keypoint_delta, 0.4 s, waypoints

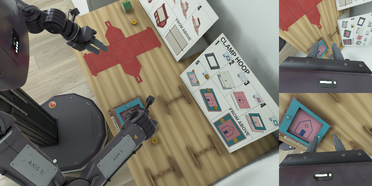R 50 1037 242, 19 98 10, 92 -14 -37, 46. L -134 886 511, 65 76 -8, 75 -65 -11, 39. Base. Camera 1134, 2 94 35, 100 -2 0

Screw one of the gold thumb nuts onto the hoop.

R560542471448497458468514496 L500500500
